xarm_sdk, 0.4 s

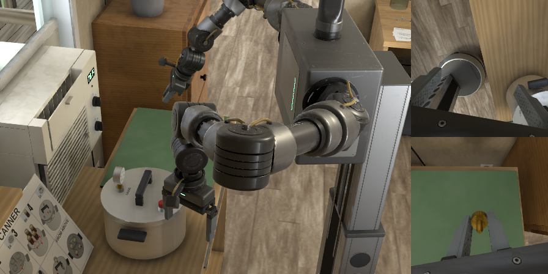R 450 -615 161, 45 -22 -86, -6 -97 22, 23. L 399 316 370, 0 0 -100, 77 -64 0, 110. Base. Camera 441 1367 1334, -6 -82 -56, -100 6 2
right.set_servo_cartesian([450.1, -615.3, 161.4, 165.9, -27.2, 2.8])
right.set_gripper_position(181)
left.set_servo_cartesian([399.0, 315.9, 369.8, -179.9, 0.2, 50.2])
left.set_gripper_position(850)
base.move(0.0, 0.0, 0.0)

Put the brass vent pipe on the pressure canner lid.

right.set_servo_cartesian([494.4, -520.4, 181.3, 154.5, -27.8, 28.0])
right.set_gripper_position(0)
left.set_servo_cartesian([400.0, 315.7, 369.4, -179.9, 0.2, 50.2])
